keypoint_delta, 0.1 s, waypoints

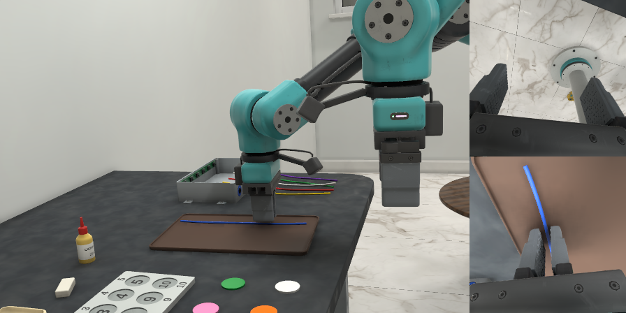R 31 322 961, 0 100 1, -26 1 -97, 12. L 179 180 613, 0 100 0, 23 0 97, 94. Camera 350, -2 21 98, 100 8 0

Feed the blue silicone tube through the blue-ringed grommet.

R500507500500500500499500500
